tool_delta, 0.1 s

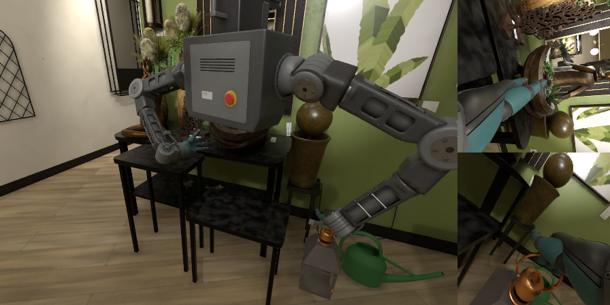R 415 617 711, 11 96 26, 36 -28 89, 0, tips 54 100 78, 22 50 75, 5 52 71, -12 49 75. L -92 324 991, 94 -29 16, 3 -39 -92, 48, tips 69 -88 87, 34 -145 95, 6 -157 97, -23 -147 94. Base. Camera 1168, 1 37 93, 100 -2 0

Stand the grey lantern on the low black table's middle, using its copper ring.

R498522452495502496500t503499501i500500499m500500501r500501500 L500500501500500500499t500500500i500499498m500500500r500499499 B500500500
